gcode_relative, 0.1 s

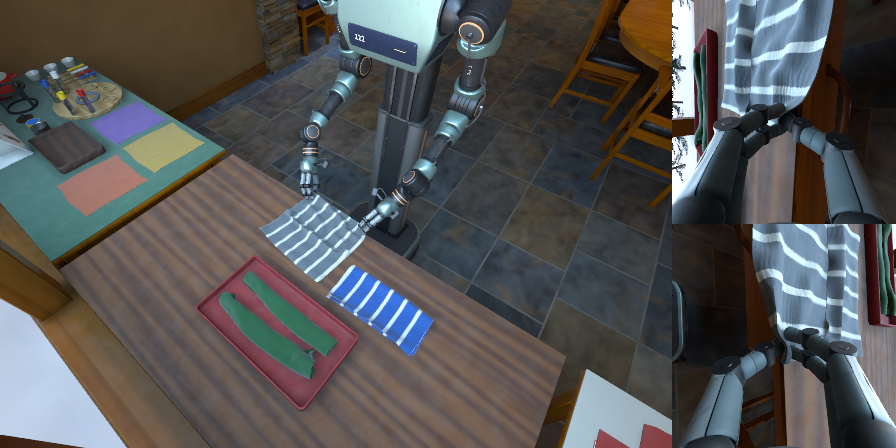R 353 -105 796, 56 44 -70, 78 0 62, 0, tips 0 -6 142, 12 8 144, -12 9 145. L 364 148 803, 67 -36 -66, -70 0 -71, 0, tips 0 5 143, 12 -6 145, -12 -4 145. Base. Camera 976 508 1724, -49 -38 -78, -62 79 0

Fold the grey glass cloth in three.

T1 G91 G1 X-0.1 Y0.0 Z0.9
T1 M100 (thumb) 0.0 1.3 -0.8
